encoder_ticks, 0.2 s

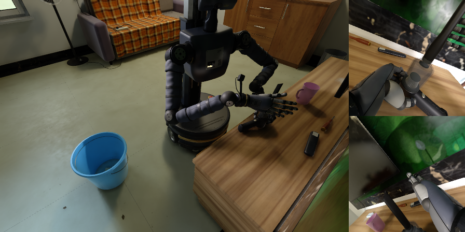R joints 32 23 -38 117 48 -37 70, 502 70 684, -5 97 -22, 98 10 19, 29, tips 55 104 75, 26 144 96, 4 153 102, -18 145 97, -40 123 85. L joints 25 54 -63 131 -15 -53 142, 476 103 505, 44 -75 -50, -86 -51 0, 52, tips 15 -11 124, 21 -77 126, 4 -78 125, -13 -76 122, -27 -74 109. Torso joints 290. Base. Camera 858 -635 1171, -66 32 -68, 46 89 -2
2412,2310,1617,3382,2597,1627,2847,29,55,104,75,26,144,96,4,153,102,-18,145,97,-40,123,85,2333,2668,1329,3536,1877,1448,3665,52,15,-11,124,21,-77,126,4,-78,125,-13,-76,122,-27,-74,109,290,0,0,2048

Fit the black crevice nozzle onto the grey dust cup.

2470,2336,1580,3373,2638,1629,2776,28,52,105,75,26,144,96,5,154,101,-18,145,97,-40,123,85,2333,2667,1330,3536,1876,1448,3666,65,14,-4,124,21,-86,126,4,-87,125,-13,-86,122,-27,-86,109,290,0,0,2048
